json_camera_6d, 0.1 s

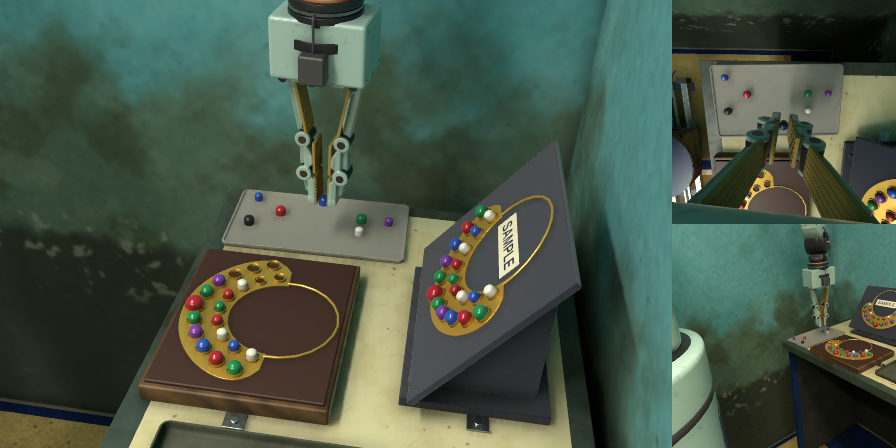R -15 -52 1078, -1 83 56, 96 17 -22, 13. Camera 639, 3 -83 -55
{"arm": {"position": [-0.015, -0.052, 1.078], "rotation": [0.279, -0.538, 0.796, 0.960, 0.166, -0.224], "gripper": 0.013}}

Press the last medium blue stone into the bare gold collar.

{"arm": {"position": [-0.047, -0.031, 1.047], "rotation": [0.278, -0.525, 0.804, 0.960, 0.179, -0.216], "gripper": 0.000}}
